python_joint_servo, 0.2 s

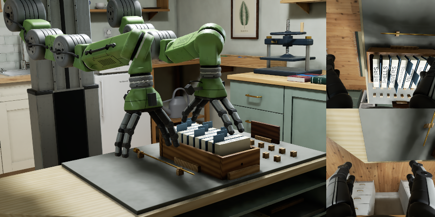R joints -8 54 18 28 141 112 61, 729 -131 150, 14 -1 -99, 1 100 -1, 126, tips 18 -74 147, 18 74 147, -18 74 147, -18 -74 147. L joints -8 56 14 31 137 124 145, 699 103 153, 1 0 -100, -100 -1 -1, 126, tips 18 101 127, 18 -101 130, -18 -101 130, -18 100 130. Torso joints 713. Base. Camera 1612 -689 446, -81 56 -19, 57 82 -3
right.servo_j([-0.132, 0.945, 0.315, 0.486, 2.464, 1.960, 1.069])
right.gripper.move(0.126)
right.move_thumb(0.018, -0.074, 0.147)
right.move_index(0.018, 0.074, 0.147)
right.move_middle(-0.018, 0.074, 0.147)
right.move_ring(-0.018, -0.074, 0.147)
left.servo_j([-0.131, 0.981, 0.243, 0.535, 2.397, 2.168, 2.526])
left.gripper.move(0.126)
left.move_thumb(0.018, 0.101, 0.127)
left.move_index(0.018, -0.101, 0.130)
left.move_middle(-0.018, -0.101, 0.130)
left.move_ring(-0.018, 0.100, 0.130)
torso.move(0.713)
base.move(0.000, 0.000, 0.000)

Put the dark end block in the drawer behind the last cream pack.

right.move_thumb(0.018, -0.072, 0.147)
right.move_index(0.018, 0.072, 0.147)
right.move_middle(-0.018, 0.072, 0.147)
right.move_ring(-0.018, -0.072, 0.147)
left.servo_j([-0.131, 0.982, 0.243, 0.534, 2.396, 2.168, 2.526])
left.move_thumb(0.018, 0.102, 0.126)
left.move_index(0.018, -0.102, 0.128)
left.move_middle(-0.018, -0.102, 0.128)
left.move_ring(-0.018, 0.102, 0.128)
